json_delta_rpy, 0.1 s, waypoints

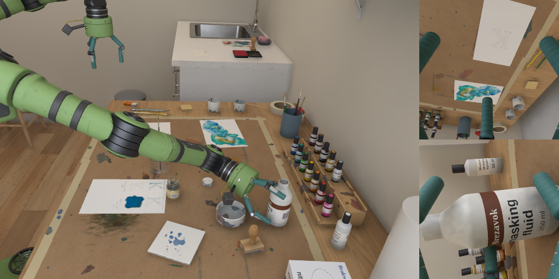R 500 -706 66, 13 -96 -24, -58 12 -81, 95. L 441 -30 293, 0 0 -100, 0 100 0, 102. Camera -114 -975 622, 66 56 -50, 67 -74 4

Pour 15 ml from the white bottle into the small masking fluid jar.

{"right": {"position": {"x": 3.9, "y": -7.3, "z": -14.0}, "rotation": {"roll": 0.1, "pitch": 0.0, "yaw": 0.2}, "grip": 0.78}, "left": {"position": {"x": 0.1, "y": 0.0, "z": -0.1}}}
